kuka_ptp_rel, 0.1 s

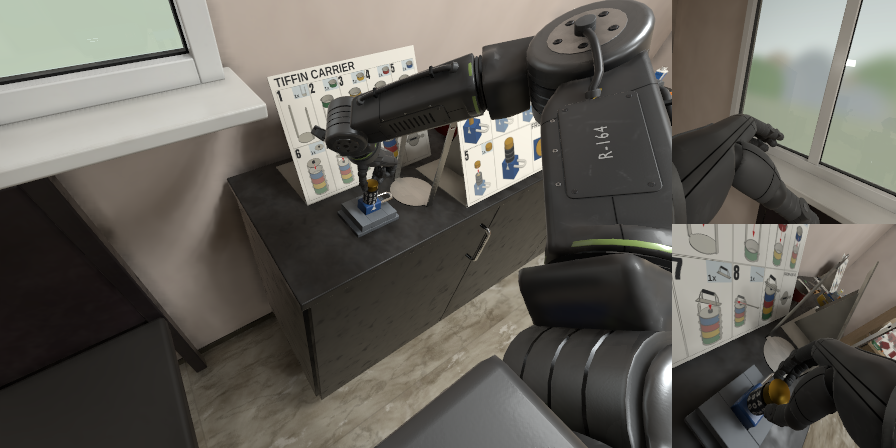R joints 122 49 -141 99 74 -81 125, 528 -388 104, 0 0 -100, 22 -97 0, 28, tips 12 19 105, 21 58 105, 6 60 105, -8 33 50, -18 33 45. L joints 74 114 -13 131 90 -65 98, 338 359 528, 80 -39 -46, -57 -75 -34, 81, tips 13 10 103, 18 -89 104, 3 -89 105, -11 -90 102, -24 -88 86. Torso joints 680. Base. Head -32 46. Camera 120 -43 525, 59 -37 -72, -53 -85 0

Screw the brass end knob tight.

R: GRIP(31.8)
L: PTP_REL {A1 -0.07, A2 -0.01, A3 0.08, A4 0.01, A5 -0.01, A6 -0.02, A7 0.03}
